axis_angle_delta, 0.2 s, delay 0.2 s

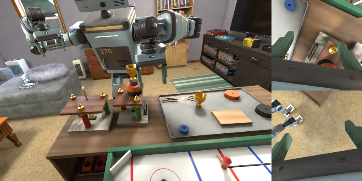R 361 -266 1140, 12 23 -97, 88 -47 0, 110. L 548 357 1043, 23 10 -97, 40 -92 0, 90. Base. Camera 1020 423 1301, -82 -25 -52, -23 97 -10

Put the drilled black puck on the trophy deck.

right position: 0.0 0.0 0.0
left position: -2.2 9.5 -2.9; rotation: 0.16 -0.25 0.95 12.7
